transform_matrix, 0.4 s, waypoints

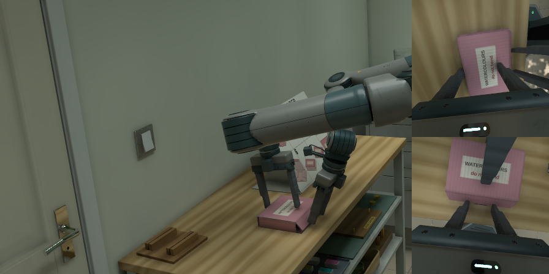R 439 114 24, 35 4 -94, 11 -99 0, 60. L 554 124 46, -16 -2 -99, -98 -11 16, 93. Base. Camera -406 1600 794, 62 -74 -28, -78 -62 -11
right matrix: 0.932 0.110 0.347 0.439 0.103 -0.994 0.037 0.114 0.349 0.001 -0.937 0.024; gripper: 0.060
left matrix: 0.116 -0.981 -0.156 0.554 -0.993 -0.114 -0.018 0.124 0.000 0.157 -0.988 0.046; gripper: 0.093
base: 0.000 0.000 0.000

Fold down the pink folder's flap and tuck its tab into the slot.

right matrix: 0.934 0.110 0.341 0.440 0.103 -0.994 0.039 0.113 0.343 -0.001 -0.939 0.020
left matrix: 0.116 -0.981 -0.156 0.555 -0.993 -0.114 -0.019 0.124 0.000 0.157 -0.988 0.045
base: 0.000 0.000 0.001
